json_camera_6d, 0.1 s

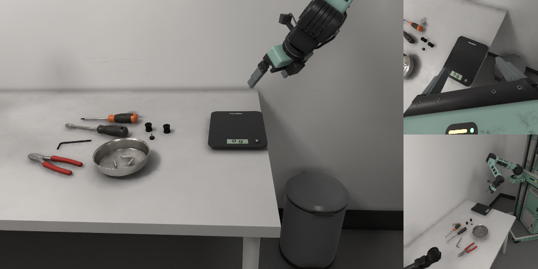R 183 -155 923, -32 41 86, 84 -29 45, 110. Camera 532, -4 -86 -51
{"arm": {"position": [0.183, -0.155, 0.923], "rotation": [-0.435, -0.864, 0.252, 0.843, -0.292, 0.452], "gripper": 0.110}}

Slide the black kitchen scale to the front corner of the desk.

{"arm": {"position": [0.163, -0.149, 0.973], "rotation": [-0.326, -0.888, 0.324, 0.920, -0.219, 0.324], "gripper": 0.110}}
